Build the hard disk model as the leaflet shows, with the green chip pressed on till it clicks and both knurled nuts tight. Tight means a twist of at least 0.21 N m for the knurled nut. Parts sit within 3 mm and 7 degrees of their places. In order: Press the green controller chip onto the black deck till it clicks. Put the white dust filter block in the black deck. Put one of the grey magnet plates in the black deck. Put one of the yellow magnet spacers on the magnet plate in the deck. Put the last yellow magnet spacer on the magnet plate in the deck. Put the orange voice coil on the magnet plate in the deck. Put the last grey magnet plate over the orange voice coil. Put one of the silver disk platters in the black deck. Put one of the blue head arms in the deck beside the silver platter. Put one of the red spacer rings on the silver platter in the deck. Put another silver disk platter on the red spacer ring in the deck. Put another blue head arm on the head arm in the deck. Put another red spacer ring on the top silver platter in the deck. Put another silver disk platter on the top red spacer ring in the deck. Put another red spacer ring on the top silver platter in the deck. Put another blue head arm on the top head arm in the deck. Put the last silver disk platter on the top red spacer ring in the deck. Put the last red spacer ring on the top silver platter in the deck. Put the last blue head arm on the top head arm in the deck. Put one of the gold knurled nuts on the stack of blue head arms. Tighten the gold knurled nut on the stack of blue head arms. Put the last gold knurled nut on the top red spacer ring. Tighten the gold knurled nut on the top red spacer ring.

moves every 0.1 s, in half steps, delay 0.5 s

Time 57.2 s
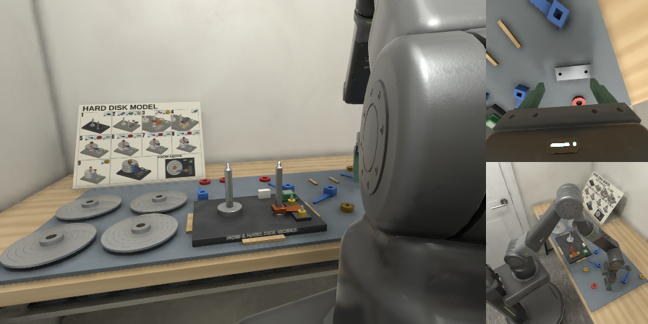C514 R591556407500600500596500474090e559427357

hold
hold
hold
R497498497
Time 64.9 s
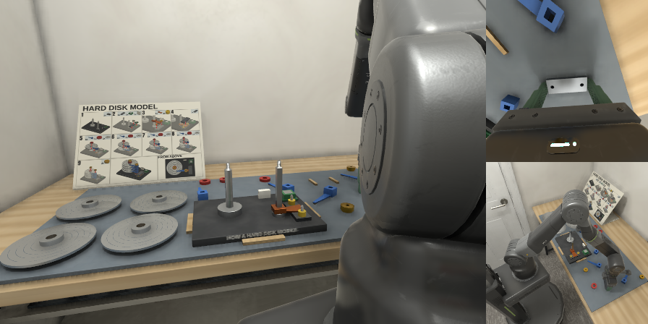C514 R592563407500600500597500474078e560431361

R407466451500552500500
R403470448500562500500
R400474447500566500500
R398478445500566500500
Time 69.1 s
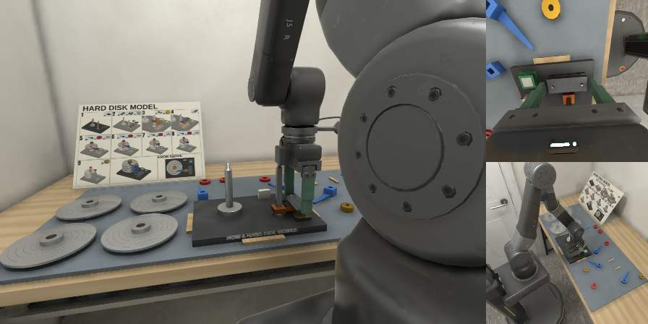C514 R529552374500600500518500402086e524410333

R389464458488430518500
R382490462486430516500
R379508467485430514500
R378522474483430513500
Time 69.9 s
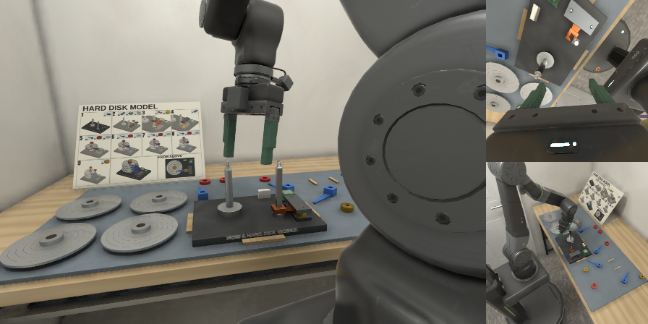C514 R497528361489598484580500441086e523402310

R405558503484448502500
R421558507490466501500
R439554511494482502500
R458546507499492502500
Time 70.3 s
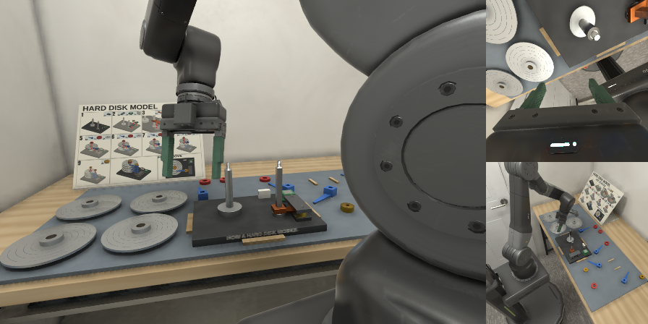C514 R472536358497594466599499489086e503411324

R476536505
R490524503
hold
hold
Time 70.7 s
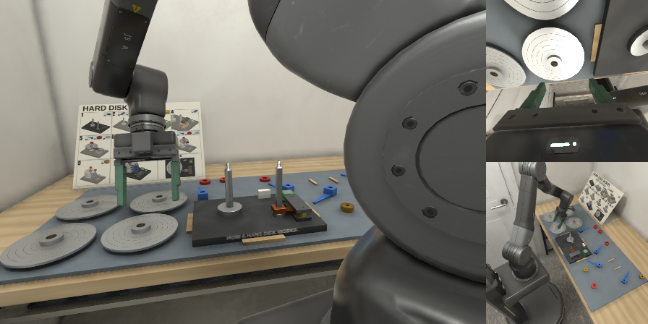C514 R454549359508591459598499517086e484425333

R502498499500500500500
hold
hold
hold
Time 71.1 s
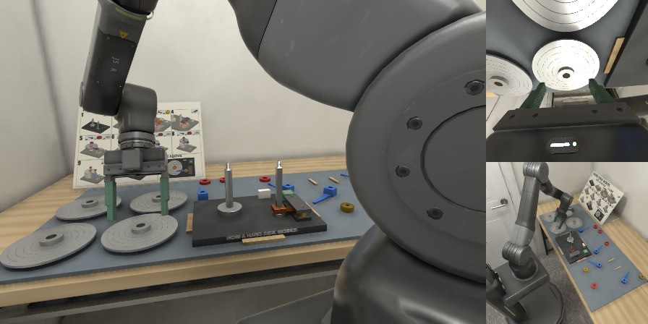C514 R451554360508591459598500518086e480429335

hold
R504496499
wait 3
R502512499500500500462
R501526498
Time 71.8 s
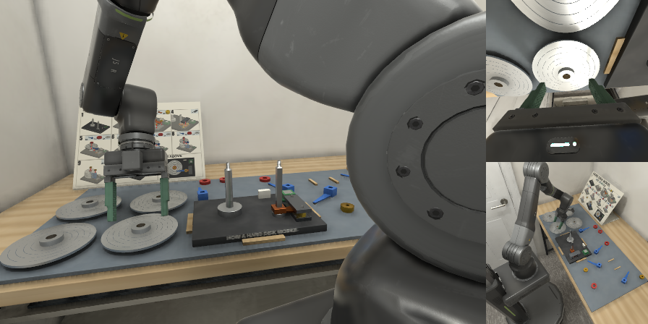C514 R451554360508591459598500518086e480429335

R501526498498502501500
R502518499
R502508499
hold
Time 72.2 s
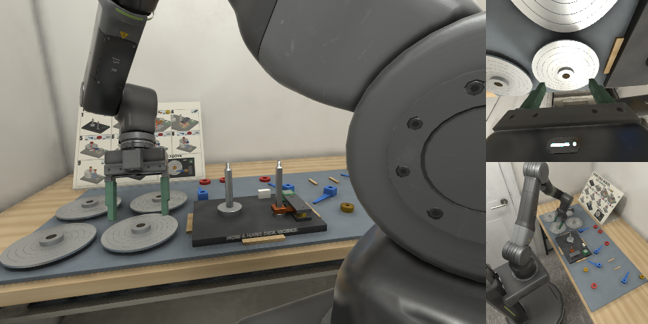C514 R451555360508591459598500518086e480429336

hold
hold
hold
hold
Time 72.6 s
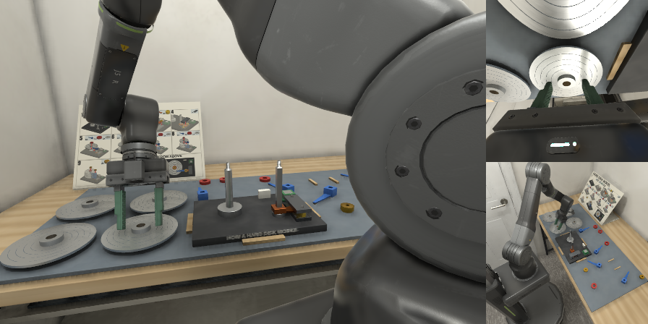C514 R451560360508590458598500517048e478432338

R502498499500500500476
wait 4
R502500499
R504486499
R504462499
R511432501502504501500
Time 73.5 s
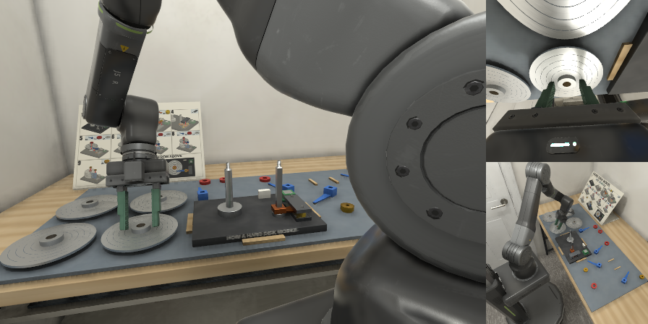C514 R451559360508590458598500517035e478432338

R522406506501508502500
R541396512500512500500
R559400519499516498500
R578414526500518500500
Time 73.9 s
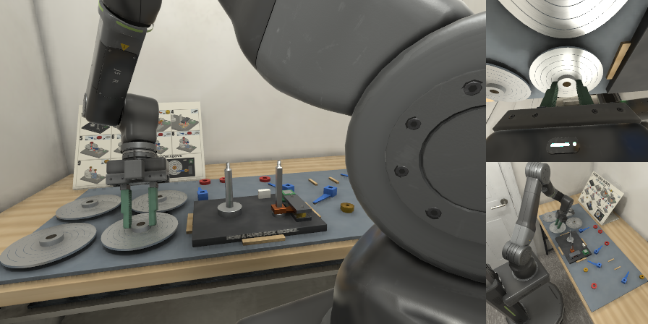C514 R451556360508590458598500517035e479430336

R593432530498518501500
R602452532498516499500
R602468532499514498500
R593484528500512500500
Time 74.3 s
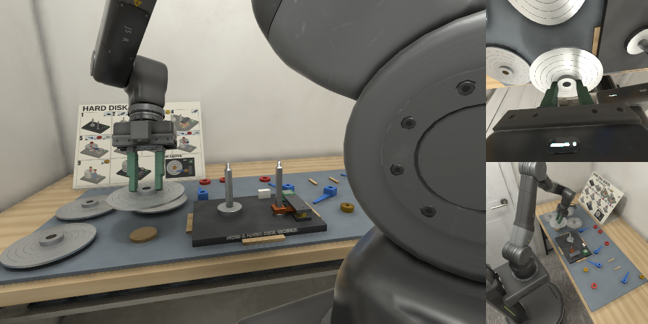C514 R459536363504591458600500509035e493418330

R579500524500508500500
R559510519
R539516512
R520514505
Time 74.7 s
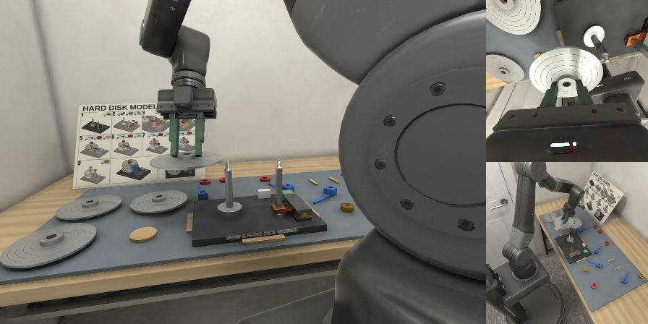C514 R479525370498590457600500496035e508412329

hold
hold
hold
R502498499
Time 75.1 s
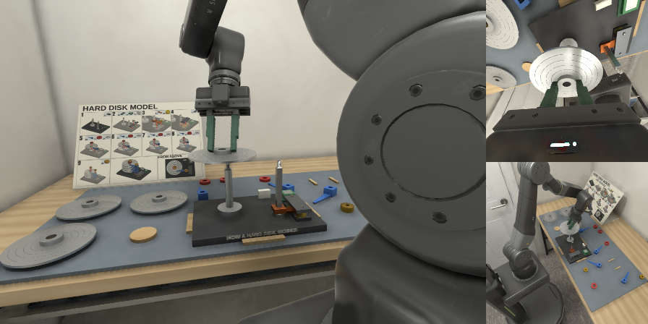C514 R493526375496590457600500492035e513412332

R502500499
R501514498
R501526496
R501526498
R501524498
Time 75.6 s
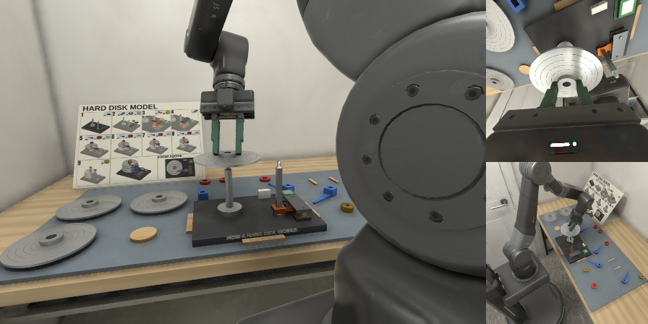C514 R493527375497590457600500492035e513412333

R501532498
R501542498
R500552500
R500560500
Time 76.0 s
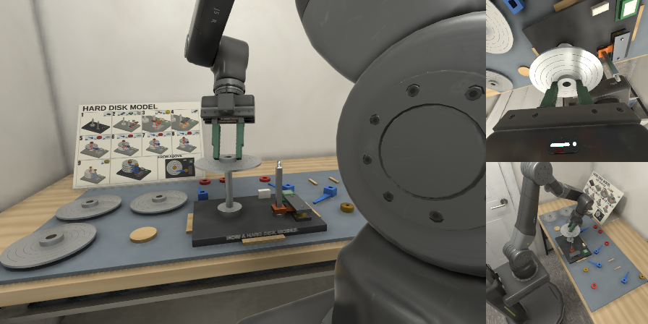C514 R494531375497590457600500492035e512413335

R502558499
R501550498
R501538498
R501524498
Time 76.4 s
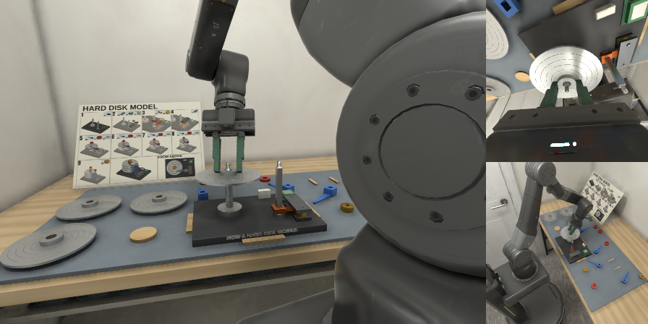C514 R494539375497590457600500492035e509417341

R502510499
hold
hold
R501500498500500500514
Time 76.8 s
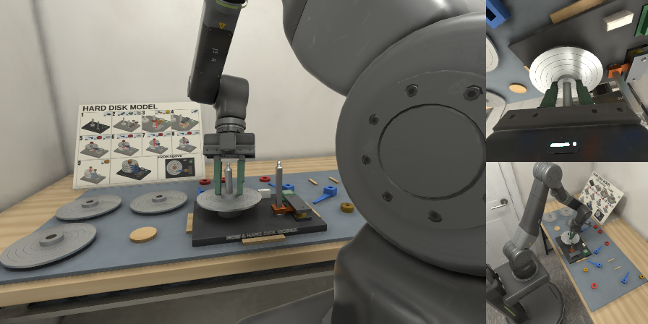C514 R493552375497590457600500492035e505423347

R501500498500500500508
hold
hold
hold
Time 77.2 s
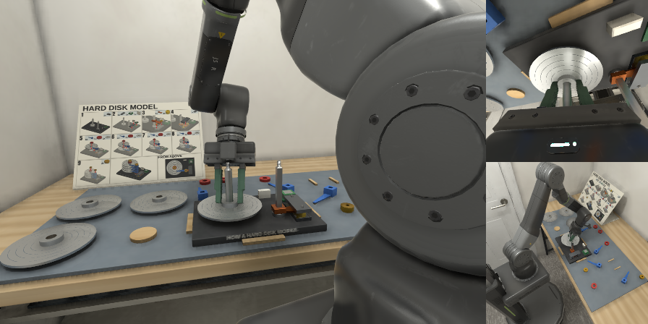C514 R494554375497590457600500492035e505424348

hold
R500486500
R500466500
R501438498
R501412498
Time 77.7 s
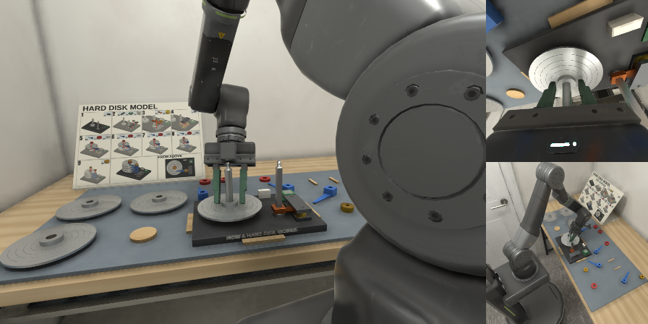C514 R494554375497590457600500492043e505424348

R500418521506496498500
R501454562514488498500
R488498593525478499500
R472534599535470501500
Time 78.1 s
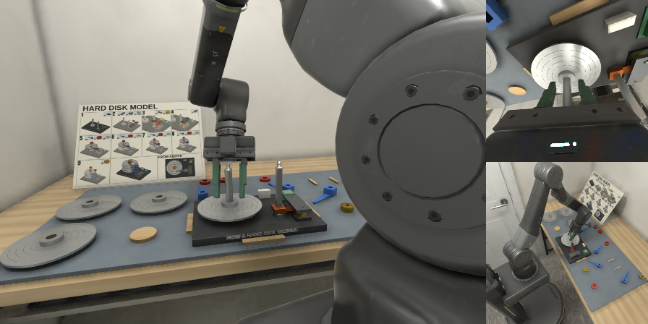C514 R494547375497590457600500492043e507420344

R452552588540466503500
R439556571541466505500
R439552548535472505500
R444546530524480506500
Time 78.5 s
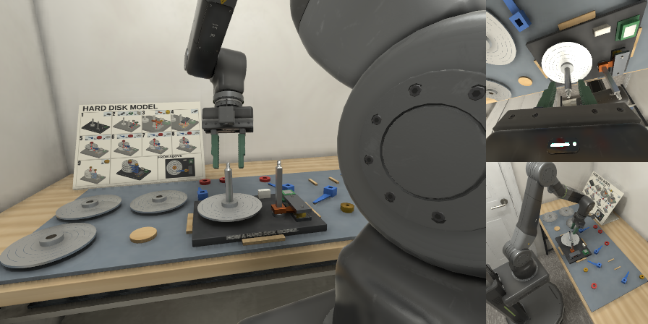C514 R493537386500594467600500501043e509417341

R457538516514488504500
R471532508
R485520500
R496508499
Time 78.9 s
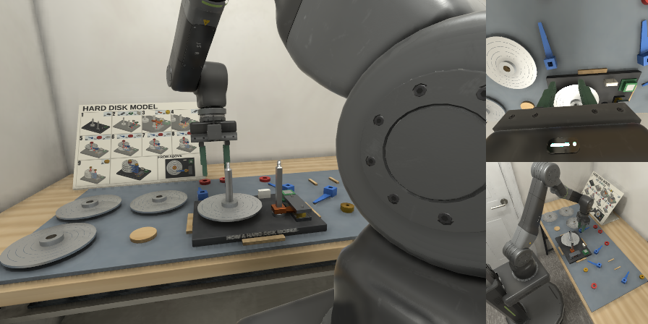C514 R481548402502600494597499524043e500423344

R499500498
hold
hold
hold
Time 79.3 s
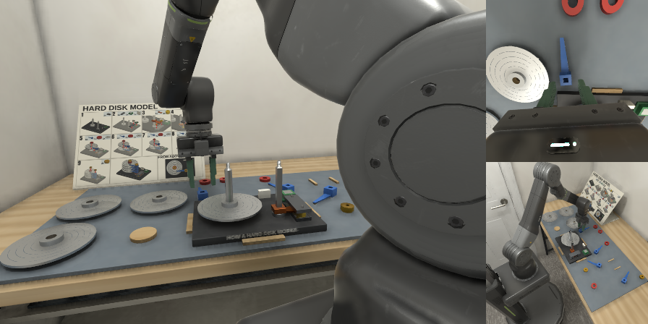C514 R474555405501600499596500529043e495427347

R502510499502500501494
R502520499
R501522498
R501516498
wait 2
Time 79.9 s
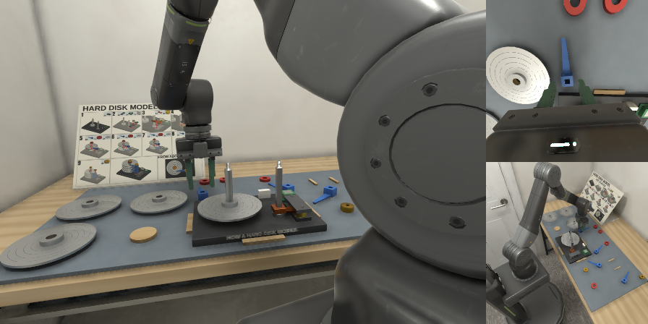C514 R473555405500600500596500529043e495428347

R502498499
hold
hold
hold
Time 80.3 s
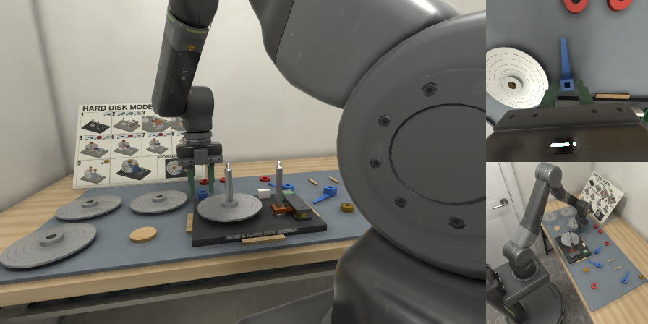C514 R473560405500600500596500529037e493429349

R501498498500500500479
hold
hold
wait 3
R503486497
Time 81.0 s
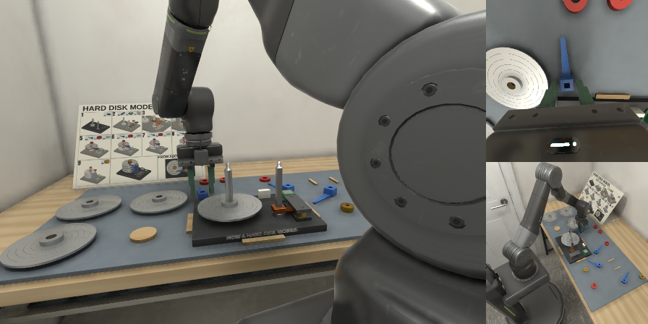C514 R474560404500600500596500529036e493429349

R509464493
R522440483500484500500
R539426470500460500500
R555422460500440500500
R564428453500428500500
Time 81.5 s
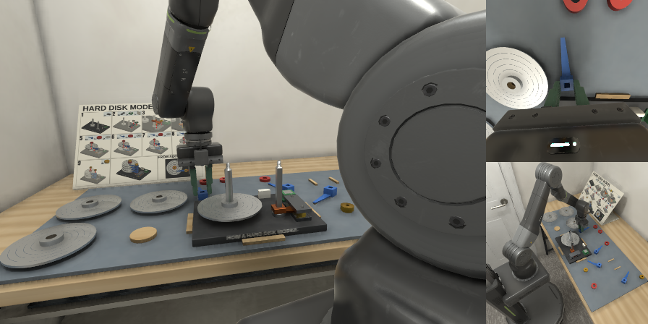C514 R474559404500600500596500529025e494429348

R567434450499422498500
R569440450499422498500
R570444447499422498500
R574446446500420500500
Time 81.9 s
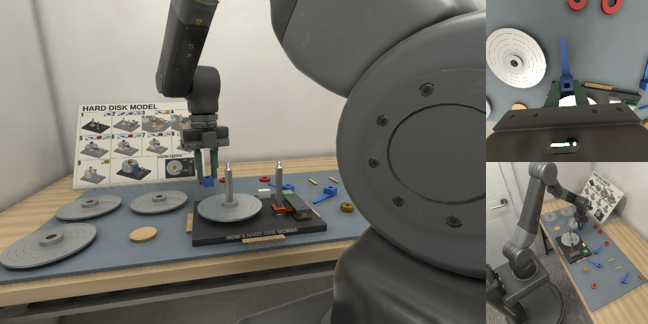C514 R481544399499600501585500553025e503418338

R576452444500422500500
R574458444499428498500
R568470448499444498500
R562482454499464498500
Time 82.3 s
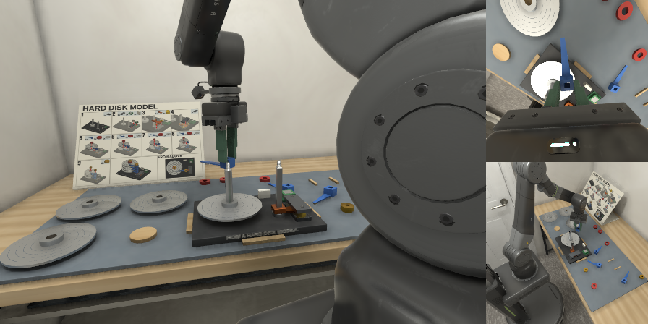C514 R496531388500600501541500591025e515408324

R549496466499482498500
R531512477
R516516489498498501500
R505508496
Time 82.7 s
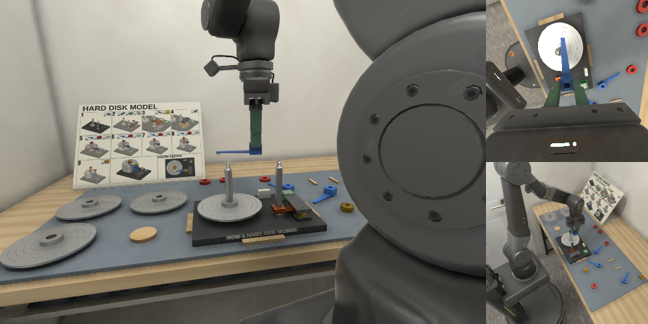C514 R512522377499600501490499600025e527402309

hold
hold
hold
hold
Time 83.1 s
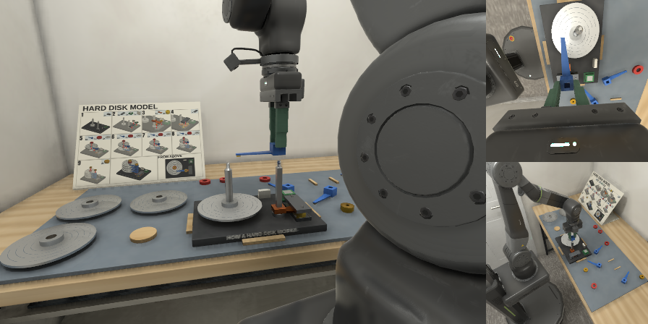C514 R520523372499600500482500598025e530401306

R498502499
hold
hold
R500498500
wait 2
R502500501502500499500
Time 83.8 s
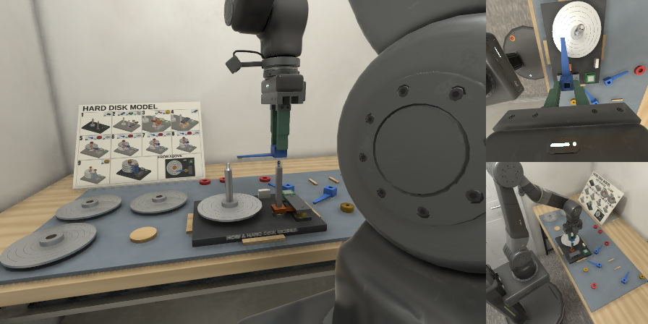C514 R519524372499600500482500598025e530401306

R503502503
R502514501
R502528499
R501530498
R499526498
R500532500
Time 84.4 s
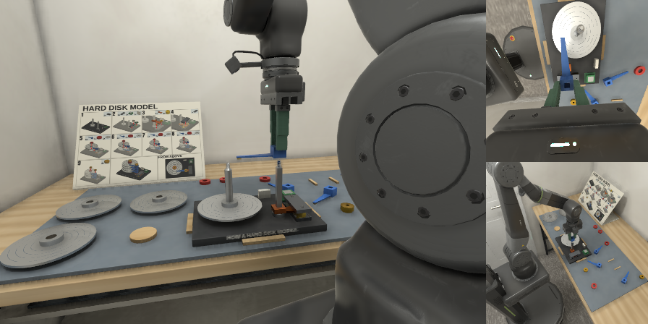C514 R520524372500600500482500598025e530401306

R500544500
R500554500
R500560500
R500558500
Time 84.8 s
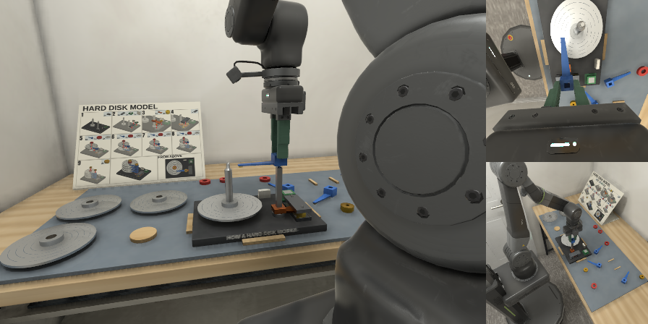C514 R520529372500600500482500598025e528402311

R500552500
R500538500
R500526500
R500512500
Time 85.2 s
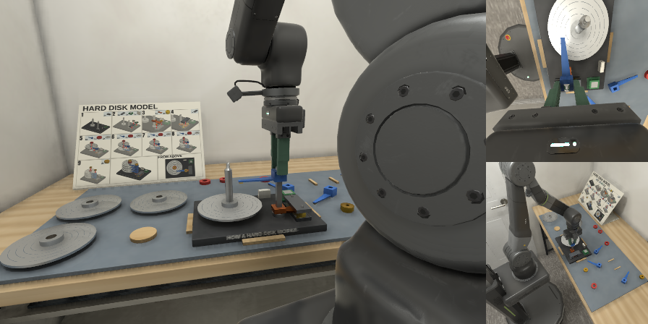C514 R520540372500600500482500598025e523405321

hold
hold
hold
hold
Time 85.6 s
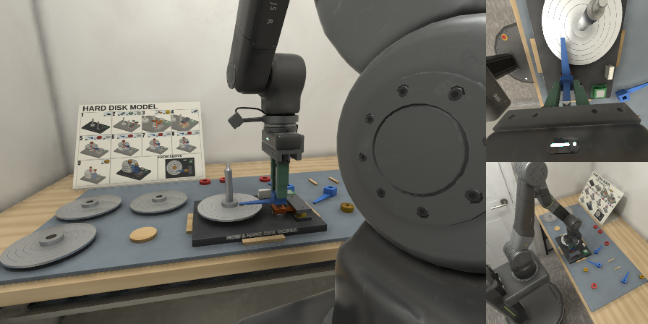C514 R520550372500600500482500598025e520409330

hold
hold
R500500500500500500522
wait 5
R501490498
R501470498
R500444500
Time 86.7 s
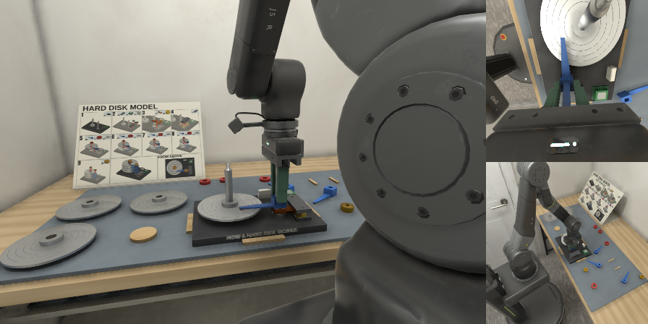C514 R520551372500600500482500598029e520409331

R500418500
R499404513500506500500
R501410541500520500500
R500432573500534500500
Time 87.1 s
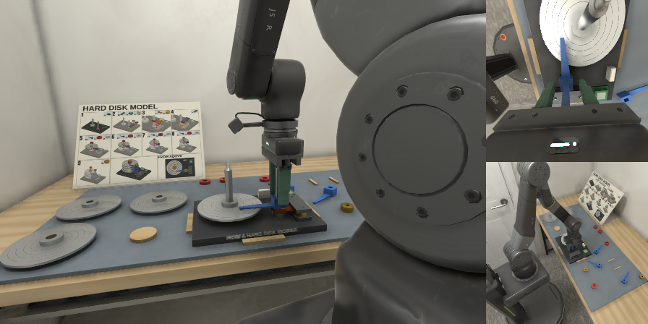C514 R520549372500600500482500598047e521408328

R498472598498544499500
R498508611498550499500
R498530613500552500500
R499542608502552499500
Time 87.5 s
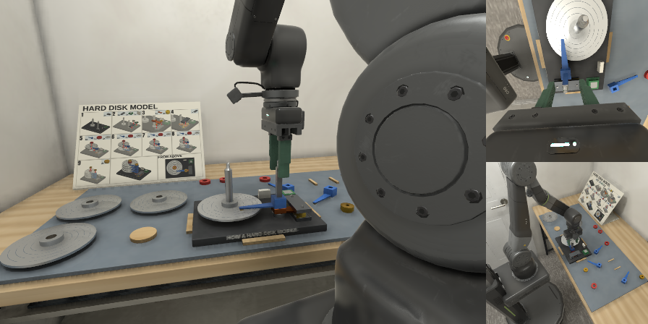C514 R520532375499600501486499599047e527403314

R499550602502552499500
R499556600500552500500
R498560598500552500500
R499564594502548499500
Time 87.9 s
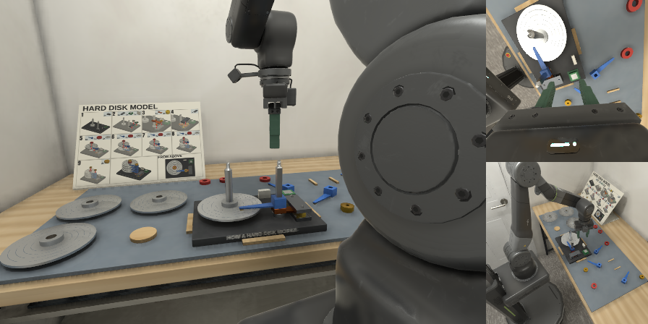C514 R519527396500600500519500598047e524408330

R500562583502540499500
R499558571502528499500
R500552558502516499500
R500542544502508501500
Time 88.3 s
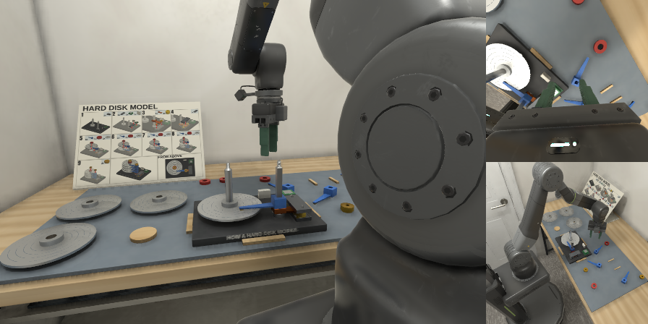C514 R518539419500600499555501583047e520421351

R499532527
R500522515
R499510504
hold
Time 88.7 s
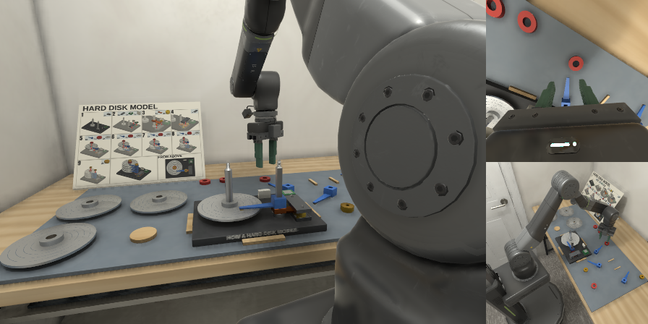C514 R518552436501600499575500566047e518435366

hold
hold
hold
hold
